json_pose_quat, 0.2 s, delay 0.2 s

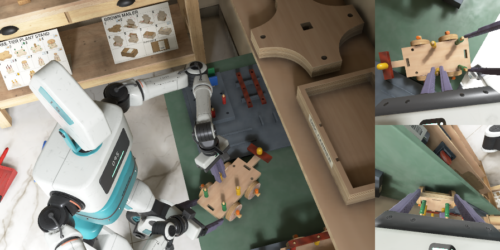R 420 22 60, 31 65 -70, -91 42 0, 110. L 437 152 101, 16 -7 -98, -43 -90 0, 15. Base. Camera 735 -601 1587, -27 52 -81, 95 30 -12
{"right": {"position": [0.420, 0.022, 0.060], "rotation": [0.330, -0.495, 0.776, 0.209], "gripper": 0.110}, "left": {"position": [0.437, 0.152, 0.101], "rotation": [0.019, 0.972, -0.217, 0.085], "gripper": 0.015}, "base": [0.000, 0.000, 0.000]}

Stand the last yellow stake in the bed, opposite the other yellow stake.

{"right": {"position": [0.420, 0.021, 0.061], "gripper": 0.100}, "left": {"position": [0.438, 0.152, 0.094], "rotation": [0.021, 0.972, -0.217, 0.083], "gripper": 0.007}}
